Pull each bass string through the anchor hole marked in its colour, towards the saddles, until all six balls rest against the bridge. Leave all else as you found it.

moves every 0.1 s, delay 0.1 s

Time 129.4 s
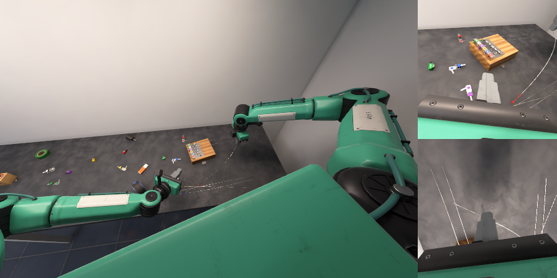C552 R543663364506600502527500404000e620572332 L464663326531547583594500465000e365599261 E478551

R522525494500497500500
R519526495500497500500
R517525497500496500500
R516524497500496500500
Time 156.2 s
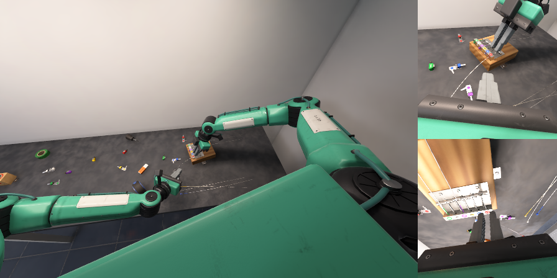C552 R480671354455587482537500407010e590589345 L464663326531547583594500465000e366599261 E478551

R504509501497500507500
R501509500
R500507499
R499505498
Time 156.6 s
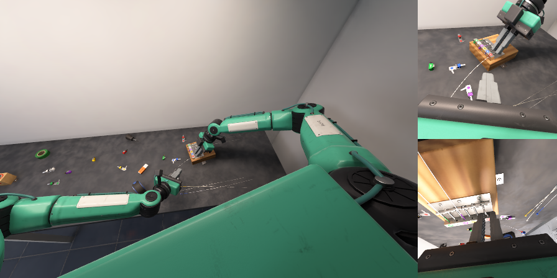C552 R481675355449584480537500407010e592593343 L464663326531547583594500465000e366599261 E478551

R500502498
hold
hold
hold
hold
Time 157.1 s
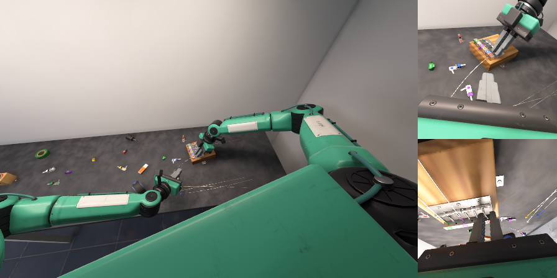C552 R482676355450584480537500407010e592593343 L464663326531547583594500465000e366599261 E478551

hold
R499499498
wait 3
R500499499500500500490
hold
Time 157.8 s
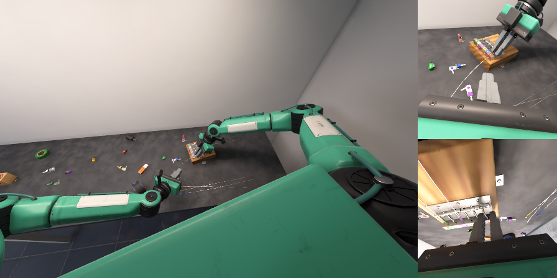C552 R481676355450584480537500407004e592593343 L464663326531547583594500465000e366599261 E478551

hold
hold
hold
R501498499
R505496501
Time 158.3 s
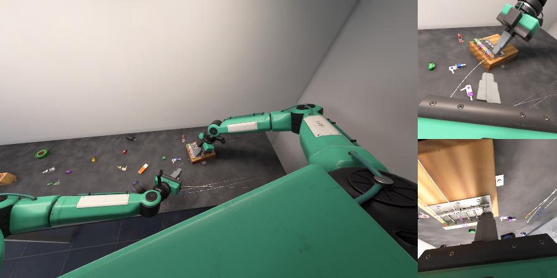C552 R481676355450584480537500407000e592593343 L464663326531547583594500465000e366599261 E478551

R510494503
R517494505500500501500e512494497
R524496507e517495494
R531499510499500502500e521497491
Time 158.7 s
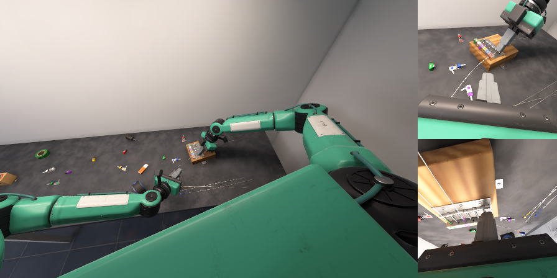C552 R487674357449584480537500407000e598591341 L464663326531547583594500465000e366599261 E478551

R536500512498500504500e524498488
R539500514499500504500
R538501513499500504500
R537502513498500504500
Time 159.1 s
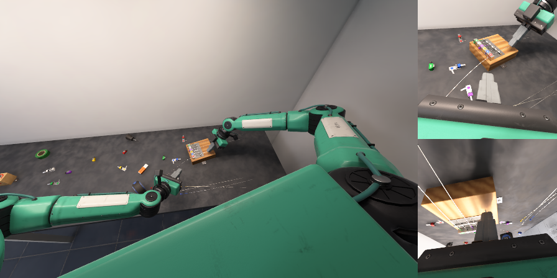C552 R503674363445581478537500407000e609590335 L464663326531547583594500465000e366599260 E478551

R538505514498500504500
R539507514499500503500
R537508513499500503500e511501491
R536508513499500503500e508501493
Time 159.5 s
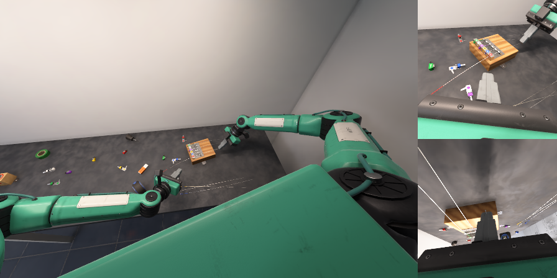C552 R520677370440577477537500407000e616591330 L464663326531547583594500465000e366599261 E478551

R538508513499500503500e506503494
R537508513499500503500
R536508513499500503500
R536508513499500502500
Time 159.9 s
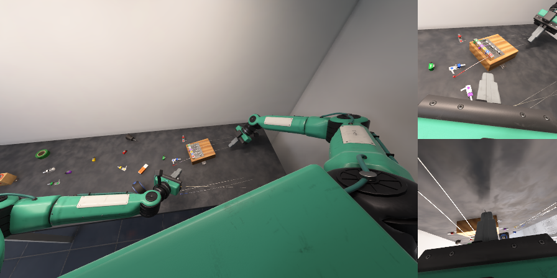C552 R536681377437573475537500407000e619592326 L464663326531547583594500465000e365599261 E478551

R536508513499500502500
R532507511499500502500
R527505509
R523504507
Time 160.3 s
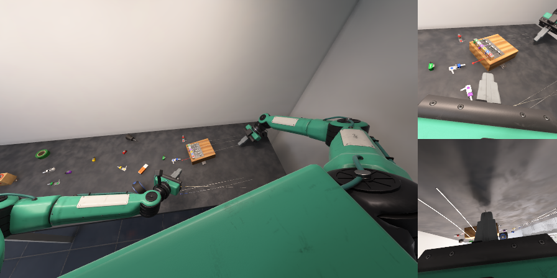C552 R551685382434571474537500407000e619595325 L464663326531547583594500465000e365599260 E478551

R520503507e495502504
R516502505e495501504
R511501504e495502503
R506501501
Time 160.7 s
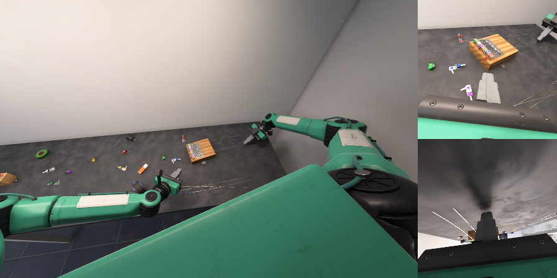C552 R560687386434571474537500407000e618596326 L464663326531547583594500465000e365599260 E478551

hold
hold
hold
hold
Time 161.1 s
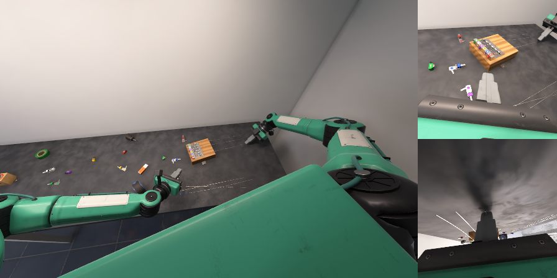C552 R561687386434571474537500407000e618596326 L464663326531547583594500465000e365599260 E478551

hold
R499498499500500500510
hold
hold
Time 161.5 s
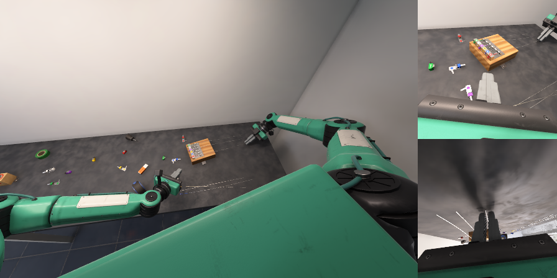C552 R560687386434571474537500407010e618596326 L464663326531547583594500465000e365599260 E478551

hold
R499498497501500499500
R498496492502501496500
R497492486503502492500
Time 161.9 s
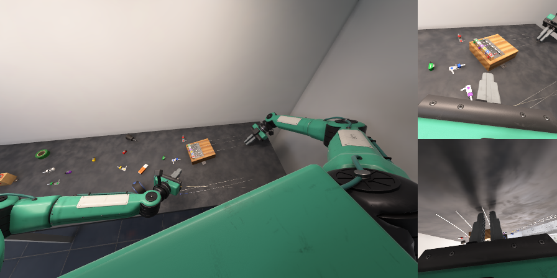C552 R560687385436573475536500407010e620594325 L464663326531547583594500465000e365599260 E478551

R495488480504503488504
R493487474505503486500
R492487470506503484500
R491489466505503483497
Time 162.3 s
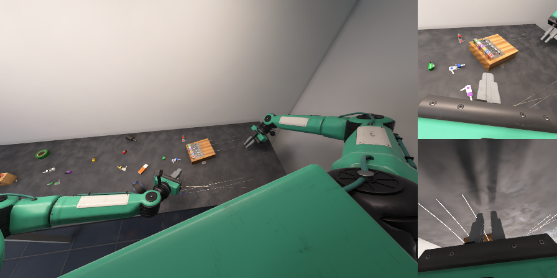C552 R557682374452586484532500405014e630583320 L464663326531547583594500465000e365599261 E478551

R490493462505503483500
R489497457504503483500
R489499454504504483500
R490499453505504483500
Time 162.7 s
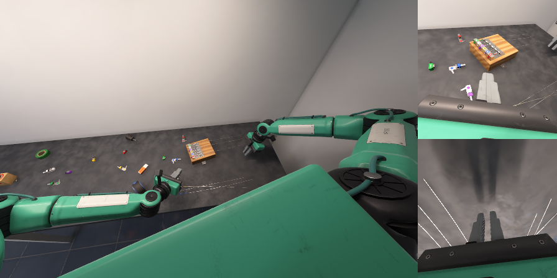C552 R553680356475596492527499404011e633578318 L464663326531547583594500465000e365599261 E478551

R490499455505503483500e493504507
R489500456504503484500e489508511
R488501455504504485500
R489505456503503488500
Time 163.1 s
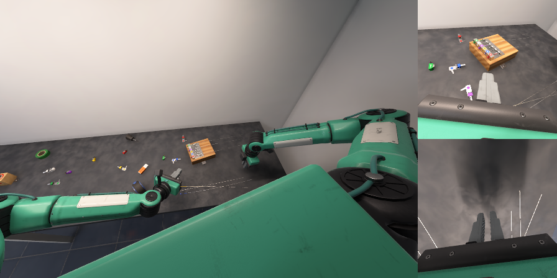C552 R548681336498600499522500402011e630581321 L464663326531547583594500465000e366599261 E478551

R490510462502501492500
R492512470501501496500
R495510478
R497506487
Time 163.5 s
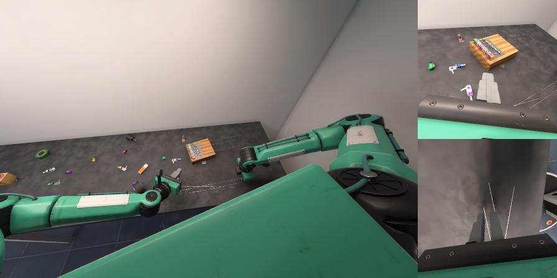C552 R545686323506600501520500402011e625589323 L464663326531547583594500465000e366599261 E478551

R498502494
hold
hold
R499502498500498500500
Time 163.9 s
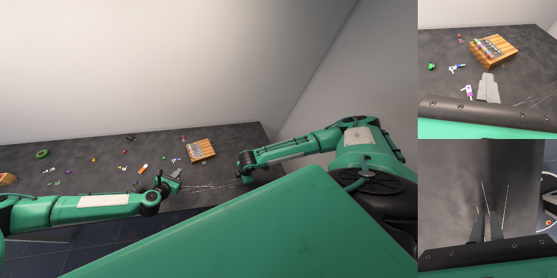C552 R545686322506600501520500402011e624589323 L464663326531547583594500465000e366599261 E478551

R497505496500496500500
R497507495500497500500
R498507496500498500500
R499505498
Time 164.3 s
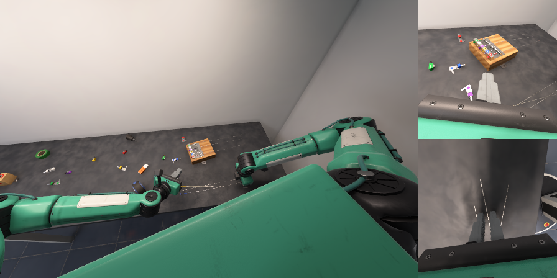C552 R544689320506600501524500403011e623591324 L464663326531547583594500465000e366599261 E478551

R500504499
hold
hold
hold
R500502499500500500489
